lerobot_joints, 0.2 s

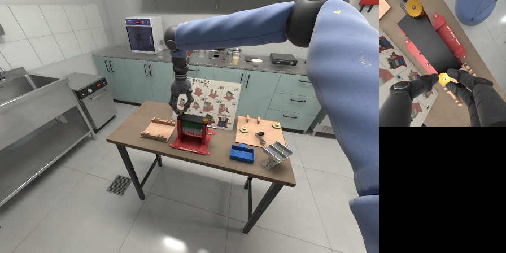R joints 112 9 -111 81 -76 23 37, 848 70 192, 1 1 -100, -56 83 0, 16, tips 0 -20 175, 15 19 177, -15 18 177. Torso joints 683. Base. Head 2 39. Camera 145 1 649, 77 3 -63, 4 -100 0
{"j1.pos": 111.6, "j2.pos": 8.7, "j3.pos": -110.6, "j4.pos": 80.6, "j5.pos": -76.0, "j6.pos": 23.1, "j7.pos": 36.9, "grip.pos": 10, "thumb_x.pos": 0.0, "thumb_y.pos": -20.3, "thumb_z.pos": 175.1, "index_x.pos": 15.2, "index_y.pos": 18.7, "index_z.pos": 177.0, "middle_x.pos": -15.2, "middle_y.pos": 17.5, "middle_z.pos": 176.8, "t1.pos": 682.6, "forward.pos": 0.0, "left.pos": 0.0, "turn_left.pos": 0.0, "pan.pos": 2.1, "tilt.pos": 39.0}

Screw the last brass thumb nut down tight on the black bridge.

{"j1.pos": 110.0, "j2.pos": 9.1, "j3.pos": -107.9, "j4.pos": 80.1, "j5.pos": -78.8, "j6.pos": 21.6, "j7.pos": 59.9, "grip.pos": 1, "thumb_x.pos": 0.0, "thumb_y.pos": 4.6, "thumb_z.pos": 163.2, "index_x.pos": 15.2, "index_y.pos": -0.9, "index_z.pos": 168.9, "middle_x.pos": -15.2, "middle_y.pos": 2.1, "middle_z.pos": 170.0, "t1.pos": 682.3, "forward.pos": 0.0, "left.pos": 0.0, "turn_left.pos": 0.0, "pan.pos": 2.0, "tilt.pos": 39.0}
